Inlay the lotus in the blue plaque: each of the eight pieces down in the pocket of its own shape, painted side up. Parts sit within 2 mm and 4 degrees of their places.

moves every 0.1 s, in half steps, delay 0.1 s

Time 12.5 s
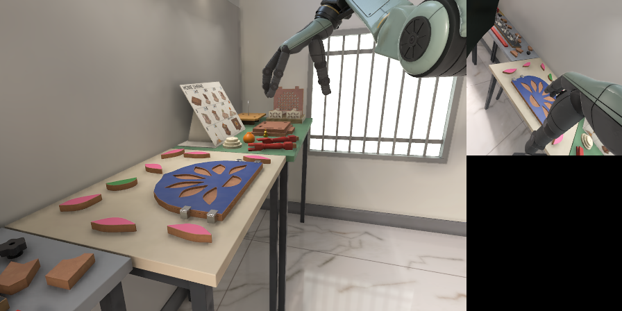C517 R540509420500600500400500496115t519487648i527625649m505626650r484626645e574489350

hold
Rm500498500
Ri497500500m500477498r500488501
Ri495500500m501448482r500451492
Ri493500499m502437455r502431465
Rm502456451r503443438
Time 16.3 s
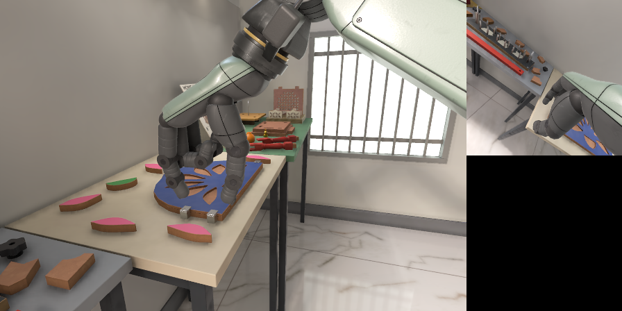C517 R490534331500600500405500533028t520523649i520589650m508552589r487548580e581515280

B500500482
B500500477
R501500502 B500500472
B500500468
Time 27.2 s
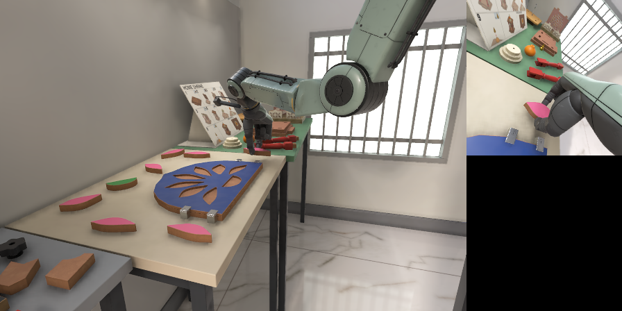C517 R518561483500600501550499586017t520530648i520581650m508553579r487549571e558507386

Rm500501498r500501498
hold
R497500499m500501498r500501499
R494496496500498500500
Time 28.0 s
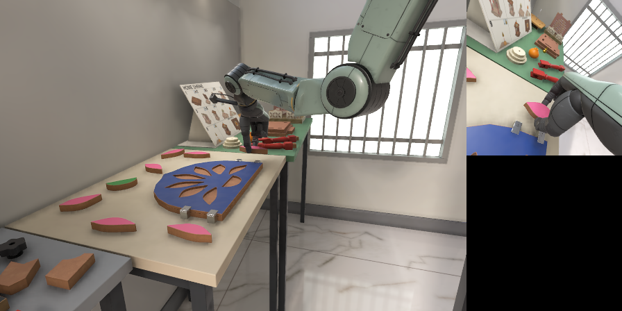C517 R512558477500600500542499591018t520530648i520581650m508554575r486551568e559509382

R429490424500470500500
R426496419498468501500
R423500418498468501500
R423502418498468501500
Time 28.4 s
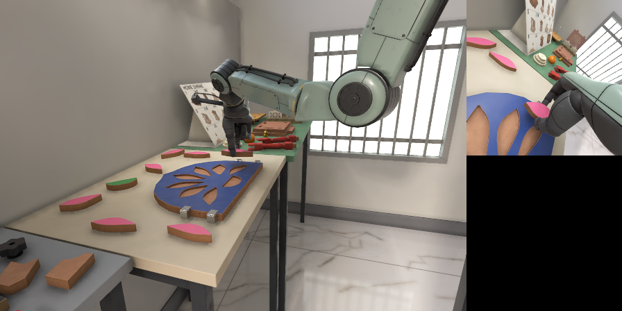C517 R498557461500600501523499597018t520530648i520581650m508554575r486551568e559510375

R421500416498466501500
R421500416498466501500
R423500418499468503500
R424502419499468503500
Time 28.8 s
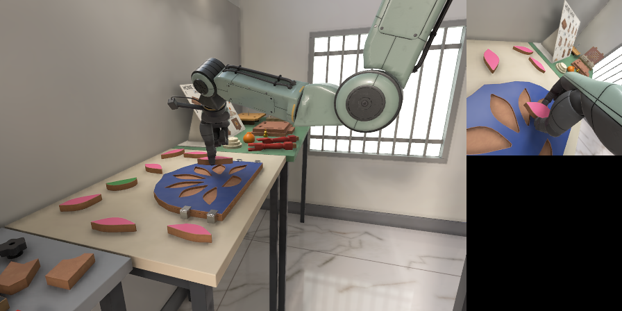C517 R481557443501600501498499600018t520530648i520581650m508554575r486551568e559511369

R426506421498468501500
R434510433498472501500
R447514446499478503500
R468518466499486503500
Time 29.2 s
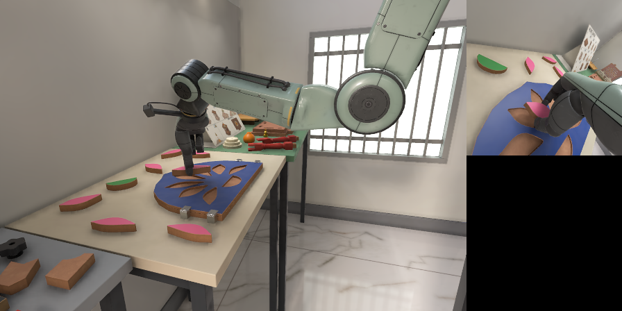C517 R466559427501600501476500597018t520530648i520581650m508554575r486551568e556511366

R486516483
R494510496498498501500
hold
R501502502
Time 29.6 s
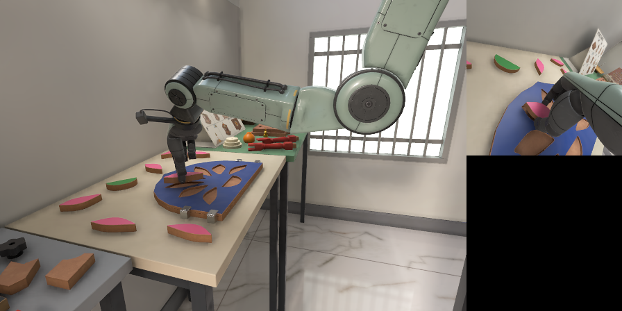C517 R462562423500600500472500596018t520530648i520581650m508554575r486551568e555511365

hold
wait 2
R502504499500498500500
R503508501
R501512502500498500500
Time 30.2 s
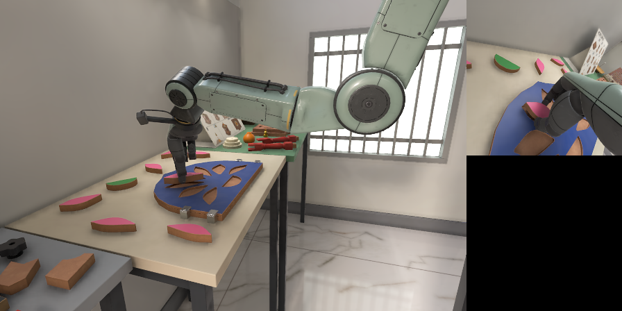C517 R463563423500600500471500596018t520530648i520581650m508554575r486551568e556511365

R500510500
R500508500
R500504500
R500502500
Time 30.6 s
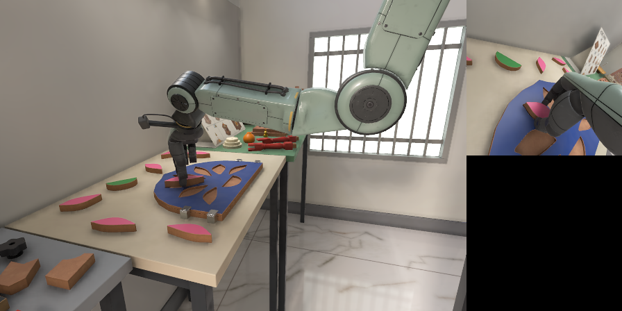C517 R463564423500600500470500595018t520530648i520581650m508554575r486551568e556511365

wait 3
R500500500t500505499i501495499
Rt499500500i500499500
Rt500499500i500501500
R500500500
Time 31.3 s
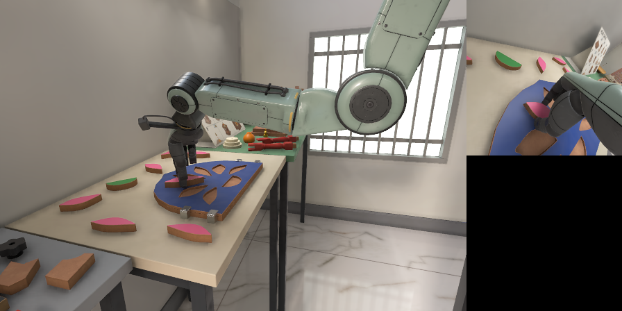C517 R462565423500600500470500595020t519529648i520582650m508554575r486551568e556511365

Rt500499500i500501500
Ri500501500
Rt500495500i499505500m500500501r500500501
Rm500499506r500498506
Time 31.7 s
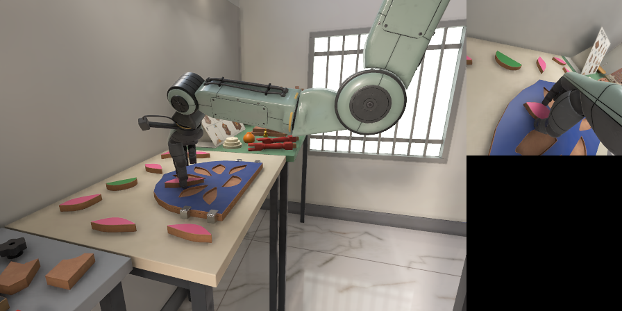C517 R462565423500600500470500595022t519528648i520584650m508554575r486551568e556511365

Rt500497500m500498509r500499506
Rt500501500i500500499m500498509r500499507
R500494500t500497500i500503499m500500507r500499506
R500486500t500494500i500506500m500501504r500499505
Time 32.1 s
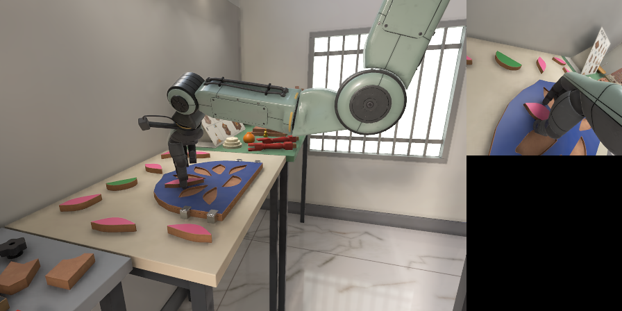C517 R462564423500600500470500595026t519524648i519588650m508552586r487549577e556511365

R500478500m500500503r500499503
R496474501m500500502
R477476505501498502500
R454484508499494504500
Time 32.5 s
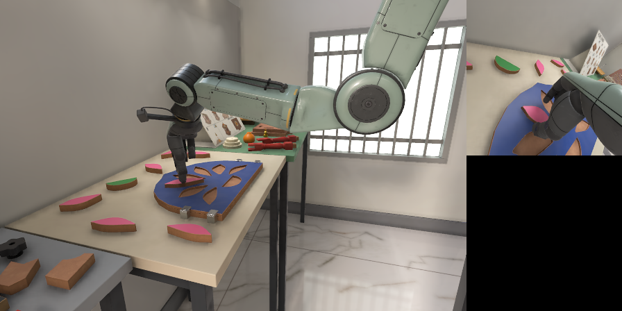C517 R461560424500600500470500595035t519519648i519593650m508552589r487548579e555511365

R423492516498490507500
R396498523497486509500
R386502524497486509500
R386502524497486509500
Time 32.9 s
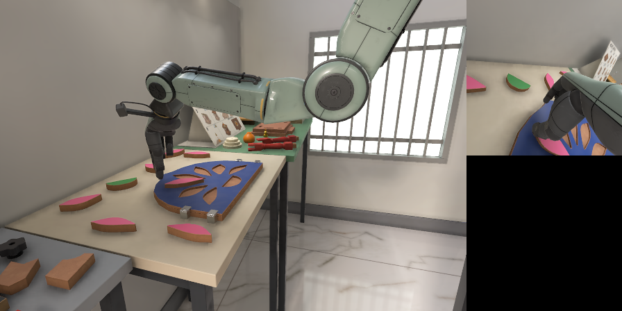C517 R443559427495600498462500593035t519519648i519594650m508552589r487548580e544507370

R395504521495486512500
R407510519497488511500
R437514514498492507500
R465512507499496504500
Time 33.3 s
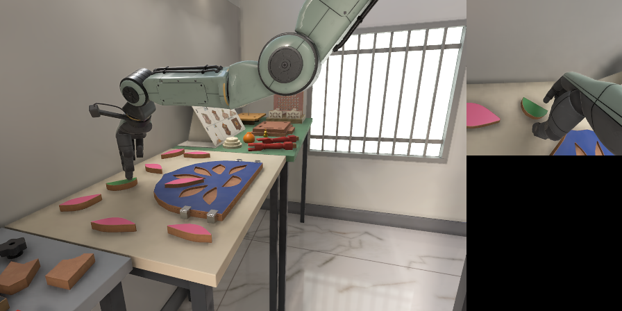C517 R420561432489599494453501588035t519519648i519594650m508552589r487548580e523493379

R486510502
R496506499
hold
hold
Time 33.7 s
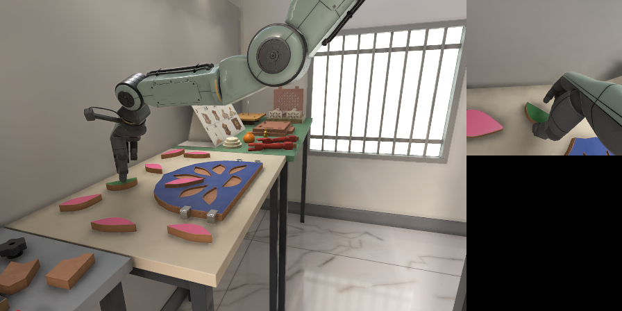C517 R418562432488599494453500588035t519519648i519594650m508552589r487548580e522492379

R500514500500498500500t500501500i500499500
R500526500t500505500i500495500
R500528500
R500522500t500504500i500494500
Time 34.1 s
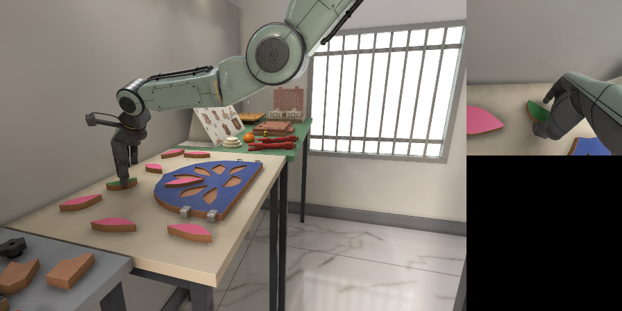C517 R418566432488599494452500588031t519522648i519591650m508552589r487548580e521491380

R502512499t500504500i500494500
R500504500i500494500
Rt500503500i501494500
Rt500504500i501494500
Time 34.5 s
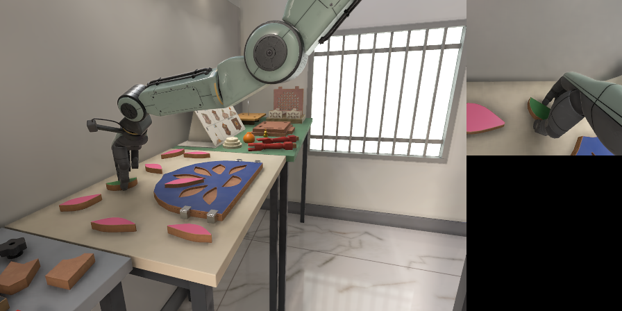C517 R418569432488599494452500588023t519526649i520584650m508552589r487548580e520491380

Ri501494500
Rt500500501i500497500
Rt500503500i500496499
Rt501508498i501493498m500500497r500501497
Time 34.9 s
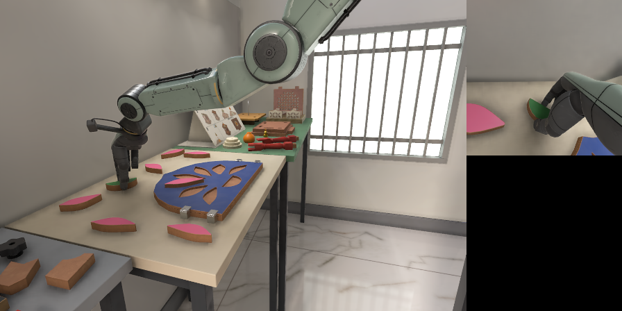C517 R418569432488599494452500588020t519527649i520580651m508552589r487548580e520490380

Rt501511497i501490497m500499496r500500496
R500494500m500500496
R500486500t501511498i502489498m500500496r500500497
R500476500m500500496r500500497
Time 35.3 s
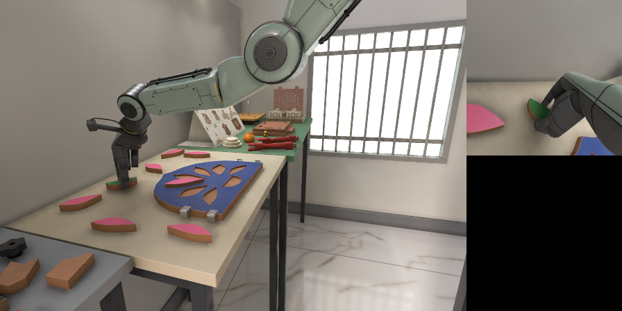C517 R418567432488599494452500588018t520528648i520579650m508552584r487548575e521491380

R500468500m500500496r500500497
R502468499m500500496r500501497
R502474499m500500496r500501497
R500486500
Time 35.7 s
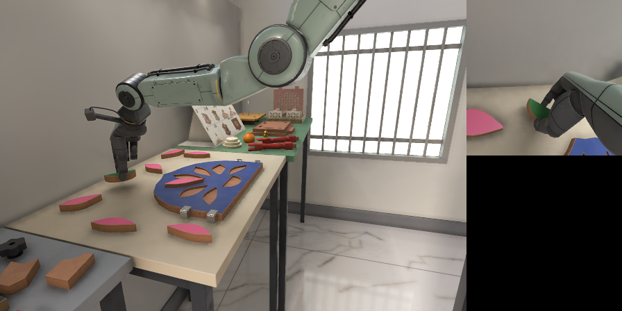C517 R418561432488599494452500588018t520529648i521579650m508552579r487549571e522492379

Rm500501497r500501497
hold
hold
R508496499500498500500m500501499r500502499
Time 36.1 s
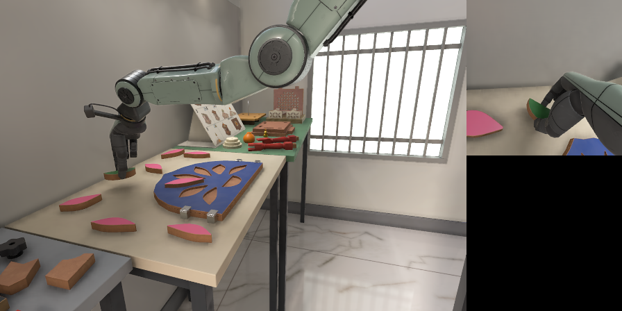C517 R418561432488599494452500588018t520529648i521579650m508553576r486550568e522492379

R518492498500494500500
R543490497498488501500
R566488496498484501500
R585488496500480500500
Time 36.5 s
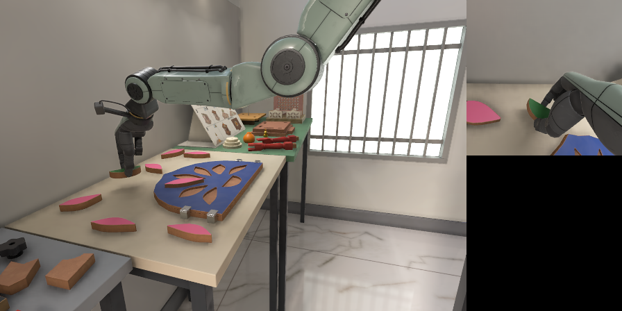C517 R426558431489599492445500584019t520529648i521579650m508554576r486552567e532499377

R597490494500476500500
R609496492500472500500
R619498491500468500500
R629500490497466499500
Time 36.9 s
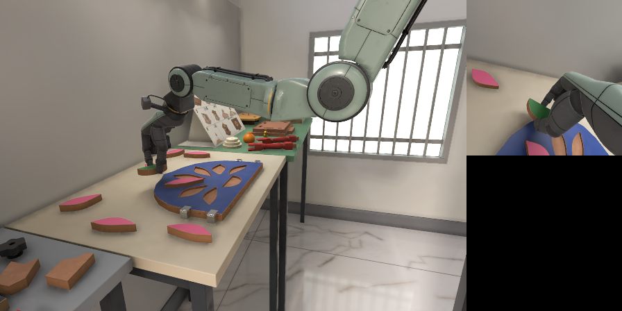C517 R450557430490599491429499570019t520529648i521579650m508554576r486552567e553510372

R634502491497466499500
R634502491500466500500
R632504491499466498500
R623508492497468499500
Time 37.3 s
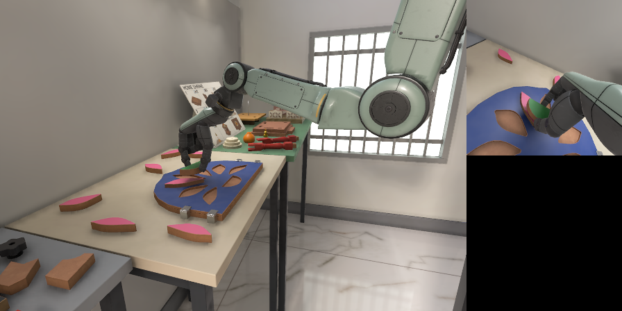C517 R475557428492599489415499553019t520529648i521579650m508554575r486552567e569514366

R604514492497472499500
R582518495499478498500
R549518497499486498500
R523516499
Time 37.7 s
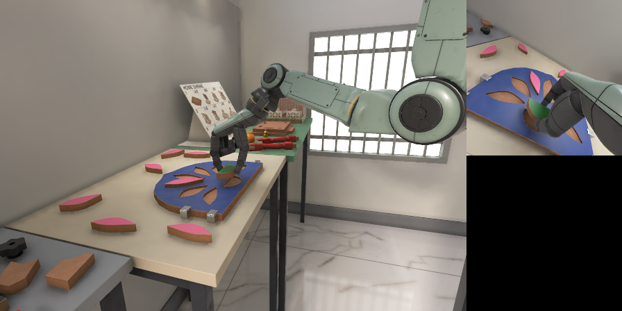C517 R496560426494599488407499536019t520529648i521579650m508554575r486552567e579515359

R508512499
R503506501499498498500
hold
R500500500
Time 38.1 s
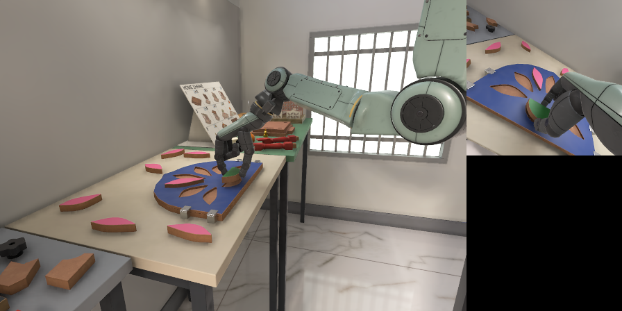C517 R498562426495599487406500534019t520529648i521579650m508554575r486552567e580515358

hold
hold
R500504500500504500500
R501510502
R500512500500502500500
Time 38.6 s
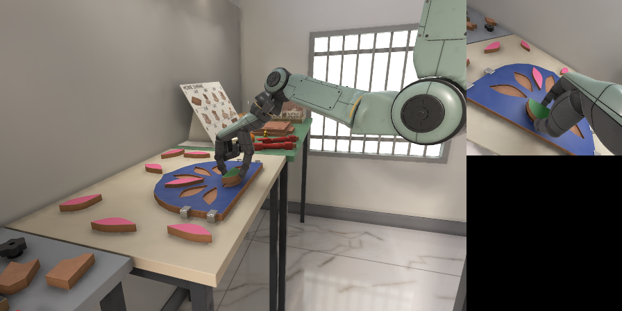C517 R498562426495599487407500536019t520529648i521579650m508554575r486552567e580515358

R500512500
R500508500
R500504500
hold
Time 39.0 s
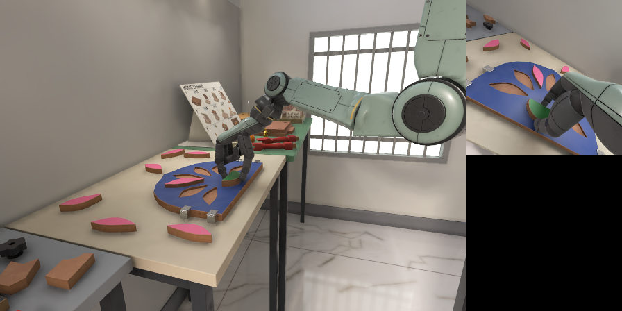C517 R498565426495599487407500536019t520529648i521579650m508554575r486552567e580515358

hold
hold
R500500500t501505499i500495498
R500502500t500501500i500499500
Rt500499500i500501500
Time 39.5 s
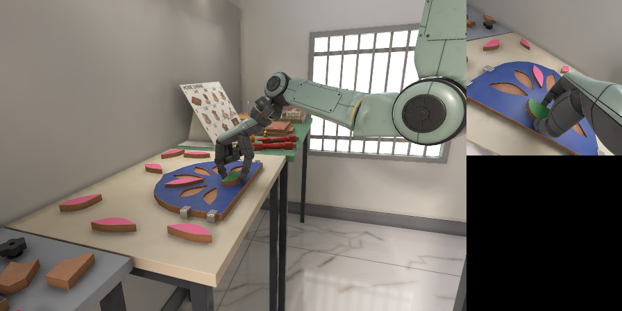C517 R498565426495599487407500536020t520528648i521580650m508554575r486552567e580515358

hold
Rt500499500i500501500
Rt500499500
Rt500495500i500505500m500500501r500500501
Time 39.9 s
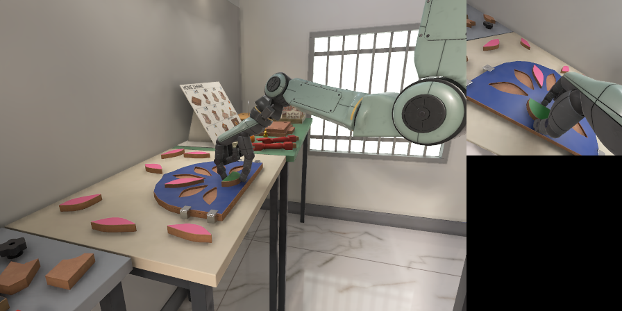C517 R498565426495599487407500536022t520527649i521581651m508554575r486552567e580515358

Rt500495500i499507500m500499506r500498505
Rt500497500m500498509r500499506
Rt500501500i499501499m500498509r500499506
R500494500t500498500i500502499m499500507r500499506
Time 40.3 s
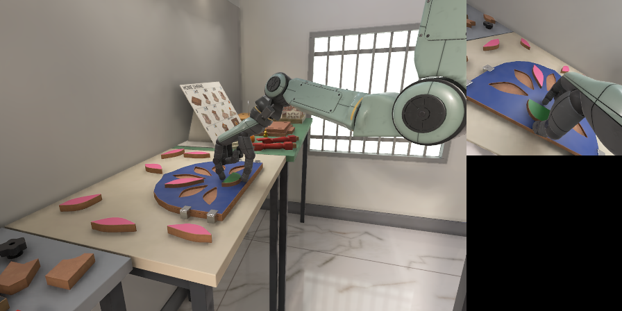C517 R498565426495599487407500536028t519522649i520588651m508552583r487551573e580515358

R500486500t500497500i500504500m499501505r500498505
R500478500t500498500i500504500r500498504
R499474496500504500500
R497476484498512501500
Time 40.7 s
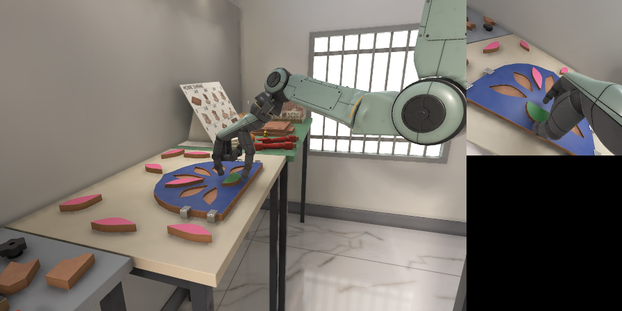C517 R497561426494599487407500537032t519521649i520591650m508553589r487548579e580515357

R493482471496522501500
R487490458494532502500
R485496448495540504500
R484500444495542504500
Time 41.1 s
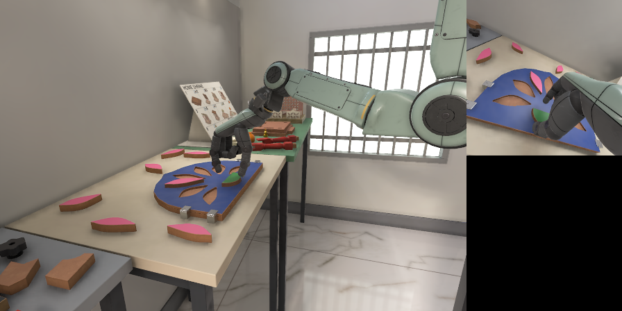C517 R495558419491599485416500554032t519521649i520591650m508553589r487548580e584515353

R485502446495540504500
R486500450496540506500
R487500452497538505500
R487500452497536505500
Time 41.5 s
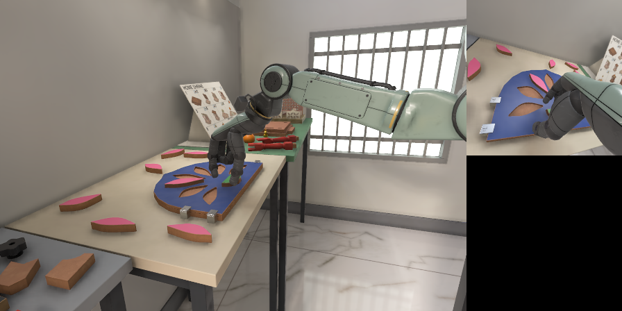C517 R492558407484598486436500577032t519521649i520591650m508553589r487548580e593514346

R485502452496536506500
R485502452496538506500
R487500452497538505500
R486500450497536505500
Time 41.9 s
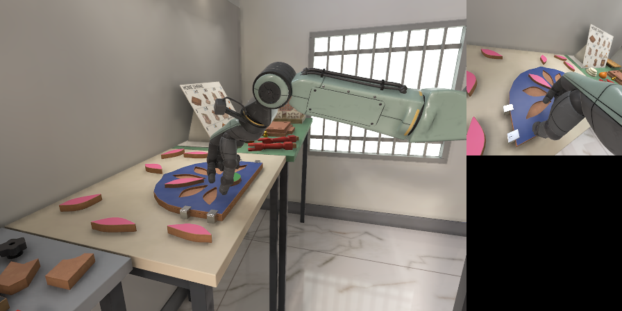C517 R489558397477597490460500592032t519521649i520591650m508553589r487548580e599513349

R483500447496538508500
R482502445498542507500
R484502442497544505500
R482504437498548507500
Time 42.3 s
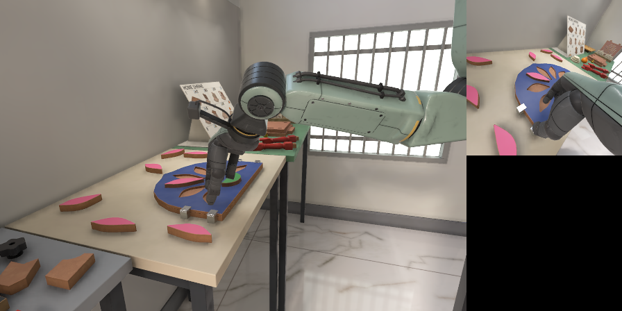C517 R485558385470595498490499599032t519521649i520591650m508553589r487548580e596514354

R478504431498552507500
R478508431498550507500
R479514435499546504500
R484516450499536503500
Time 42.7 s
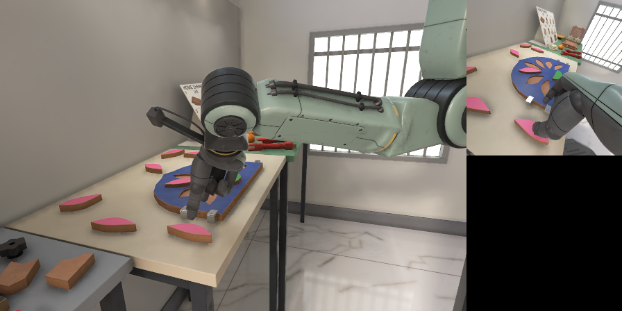C517 R480560370465593513531499595032t519521649i520591650m508553589r487548580e577515354

R491516473498520501500
R497514490498508501500
R501508497
hold
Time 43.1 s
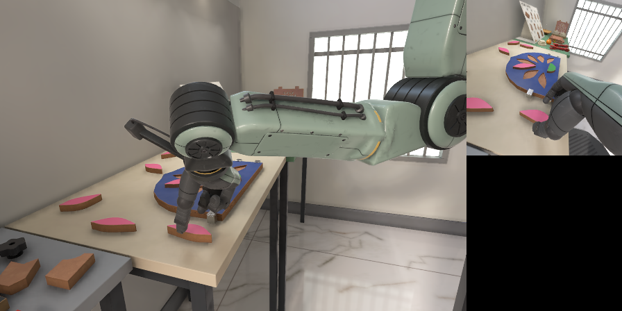C517 R479562366465592516541500591032t519521649i520591650m508553589r487548580e572515352

R500502500
hold
hold
R501502502t500501500
R501512502t500505500i500497500
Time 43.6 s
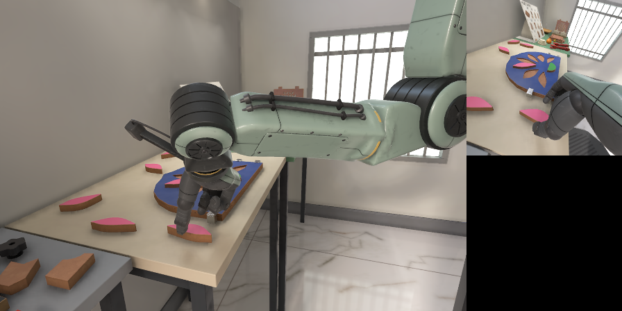C517 R479563366465593515540500591032t519521649i520591650m508553589r487548580e572515352

R500524500t500506500i500495500
R500526500
R498520501t500504500i500496500
R500512500t500503500i500496500
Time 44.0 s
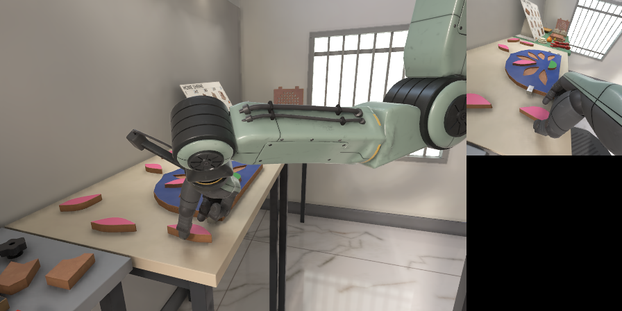C517 R479567366465593515540500591025t520526649i520588650m508553589r487548580e572515352

R500506500t500503500i500496500
Rt500504500i500496500
Rt500504500i500495500
Rt500504500i500495500
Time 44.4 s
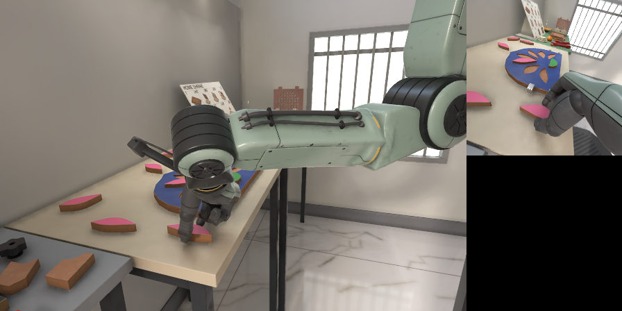C517 R479569366465593515540500591019t520530649i520584650m508553589r487548580e572515352

Rt500504500i500495500
Rt499500500i500499500
Rt500503499i500496499m500500499r500500499
Rt501508498i501492498m500500496r500500497
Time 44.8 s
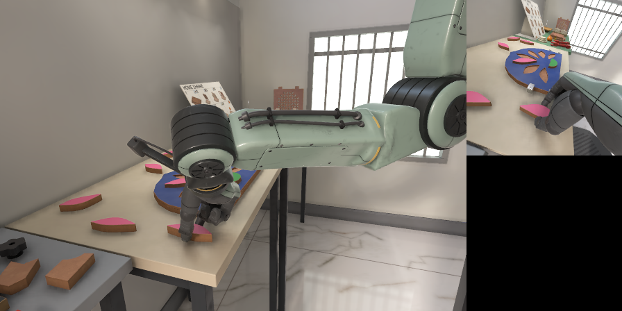C517 R479569366465593515540500591015t520532649i520580650m508553589r487548580e572515352

R500494500t501510498i501490498r500500496
R500486500i501491498m500500496r500500496
R500476500t501510498i501490498m500500496r500500497
R500468500r500500497
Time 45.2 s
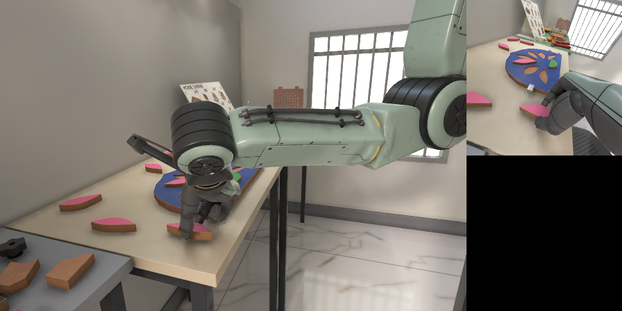C517 R479567366465593515540500592013t520533649i520579650m508553585r487548575e572515352

R500468500m500500496r500501497
R500476500m500500496r500501497
R500488500r500501497
R500496500m500500497r500501497
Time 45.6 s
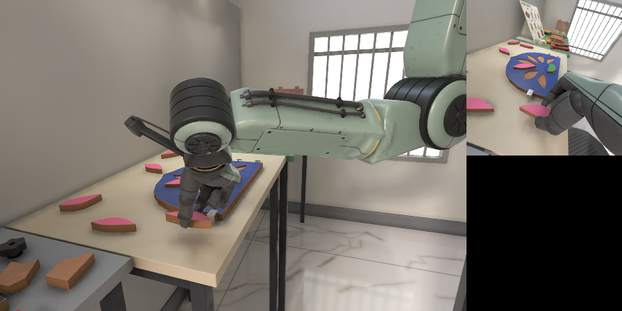C517 R479561366465593515540500591014t520533649i520579650m508553580r487549571e572515352

hold
Rm500501498r500501498
R501500502
R502496508500498500500
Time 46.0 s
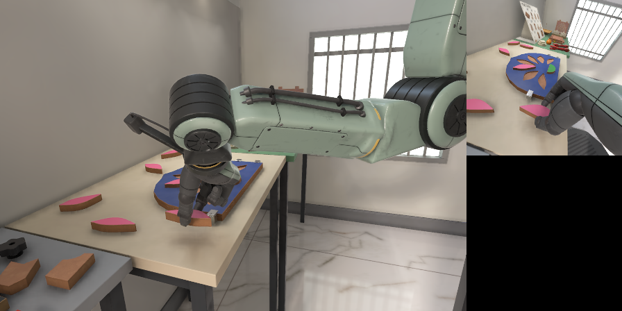C517 R479561366465593515540500591014t520533649i520579650m508554577r487551568e572515352

R506492517500492500500
R512488542500480500500
R518486568500470500500
R524488581500466500500
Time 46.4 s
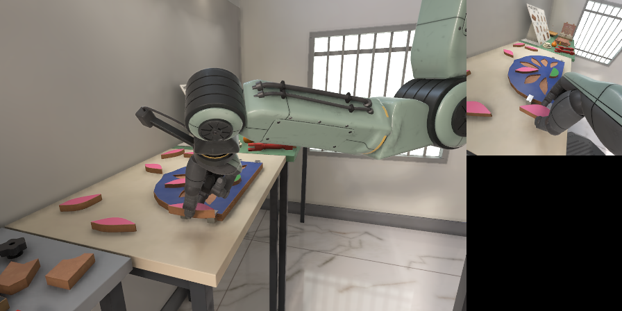C517 R480559373465593511530500595014t520533649i520579650m508554576r487551568e577515354

R524492581500466500500
R521494579503466501500
R519496574503468501500
R520498567503472501500
